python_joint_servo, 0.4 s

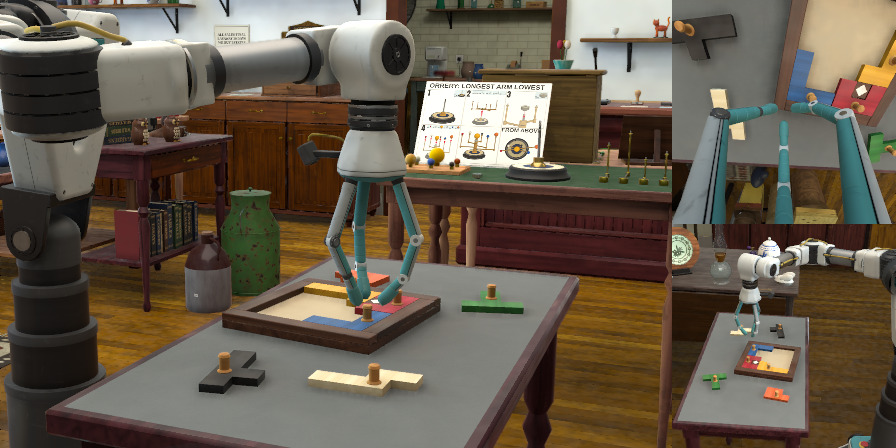R joints 87 46 -80 107 86 -96 2, 595 -201 872, -1 0 -100, 52 86 -1, 24, tips 0 -18 199, 16 10 199, -16 9 200. Torso joints 283. Base. Camera 873 -1248 1166, -29 94 -19, 96 29 0
arm.servo_j([1.512, 0.803, -1.391, 1.876, 1.494, -1.680, 0.034])
arm.gripper.move(0.024)
arm.move_thumb(0.000, -0.018, 0.199)
arm.move_index(0.016, 0.010, 0.199)
arm.move_middle(-0.016, 0.009, 0.200)
torso.move(0.283)
base.move(0.000, 0.000, 0.000)

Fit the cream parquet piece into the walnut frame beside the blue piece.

arm.servo_j([1.517, 0.910, -1.390, 1.743, 1.483, -1.652, -0.052])
arm.move_thumb(0.000, -0.017, 0.199)
arm.move_index(0.016, 0.009, 0.199)
arm.move_middle(-0.015, 0.009, 0.200)
torso.move(0.282)
